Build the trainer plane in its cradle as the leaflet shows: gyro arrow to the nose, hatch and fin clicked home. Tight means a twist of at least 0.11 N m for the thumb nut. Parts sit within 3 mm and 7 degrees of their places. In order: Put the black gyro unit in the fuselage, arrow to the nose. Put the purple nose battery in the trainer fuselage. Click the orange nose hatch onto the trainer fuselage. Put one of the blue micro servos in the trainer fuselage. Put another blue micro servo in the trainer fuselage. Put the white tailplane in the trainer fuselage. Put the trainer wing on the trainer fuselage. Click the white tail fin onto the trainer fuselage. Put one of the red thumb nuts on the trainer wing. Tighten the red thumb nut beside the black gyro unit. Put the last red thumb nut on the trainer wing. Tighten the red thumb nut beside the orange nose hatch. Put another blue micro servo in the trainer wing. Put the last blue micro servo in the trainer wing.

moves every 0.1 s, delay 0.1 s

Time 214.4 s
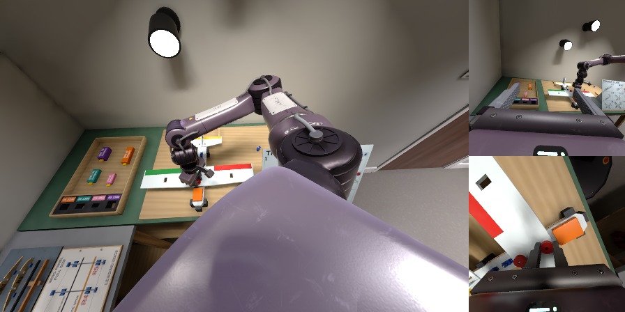C555 R462661325501600500444500417023e527570351 L364583214514507599598489486110e432575126 E447555

R502500500500532501500
R502499500500511500500
hold
R501499500500500500500
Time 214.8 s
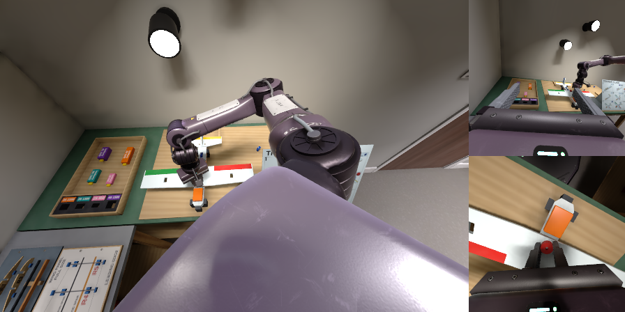C555 R462661325500600500417500445023e527571351 L364583214514507599598489486110e432575126 E447555

hold
R501500500500500500510
R501500500500500500509
hold
hold
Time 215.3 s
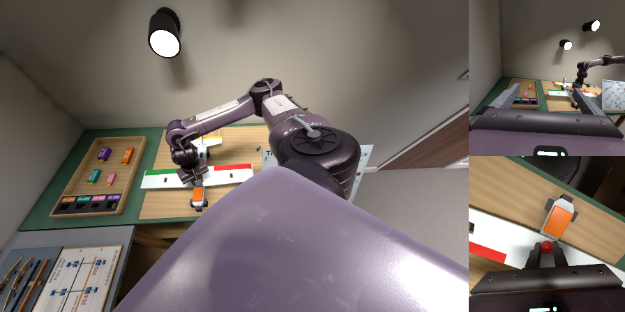C555 R462662325500600500417500445032e527571351 L364583214514507599598489486110e432575126 E447555

hold
hold
R502499500500496500500
R502499500500477500500
R501499500500457500500e496493502
